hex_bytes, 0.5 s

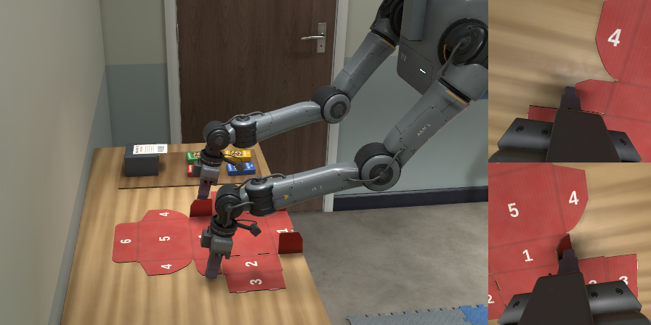R -120 887 1634, -22 97 -3, -13 0 99, 0. L -78 933 1328, -23 97 -4, -14 1 99, 0. Base. Camera 948, 0 42 91, 100 -1 0

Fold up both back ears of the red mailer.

75868F9F5800800800FFF801805800800800800FFC800800800
